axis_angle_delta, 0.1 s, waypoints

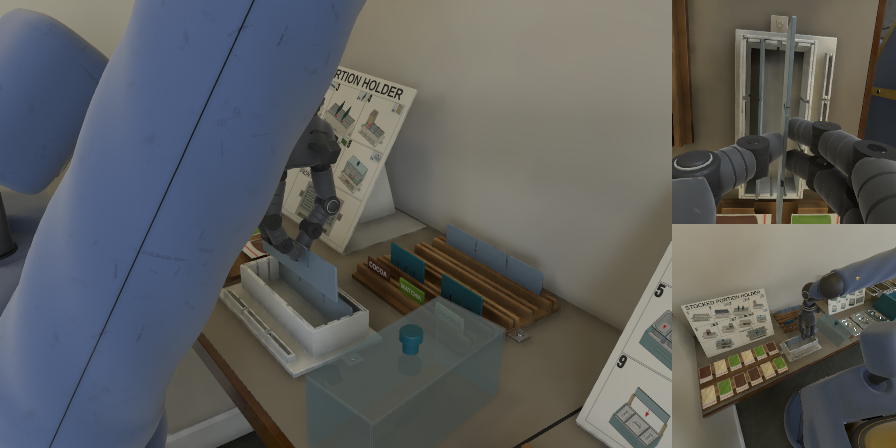R 376 163 116, -5 -7 -100, -94 -32 7, 0, tips 0 -10 176, 15 10 178, -15 10 178. Base. Camera 234 -607 518, 23 87 -44, 97 -25 -1

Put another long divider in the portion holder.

position: -1.1 -0.1 -1.1; rotation: 0.48 0.86 -0.14 0.6; gripper: 0.0; thumb: 0.0 1.3 -0.6; index: 0.0 -1.0 -0.4; middle: 0.0 -1.0 -0.4
